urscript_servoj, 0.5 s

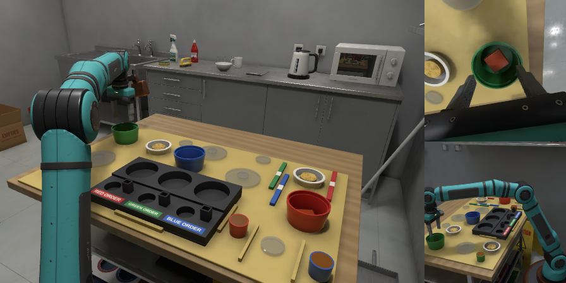R joints -26 21 70 0 89 32, 789 356 125, -1 0 -100, 10 100 0, 73. Camera -148 -383 527, 86 31 -41, 35 -94 2
servoj([-0.4555, 0.3717, 1.2153, -0.0010, 1.5564, 0.5511])
rq_move(86)

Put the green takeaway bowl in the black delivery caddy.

servoj([-0.4541, 0.3802, 1.2270, 0.0012, 1.5273, 0.5638])
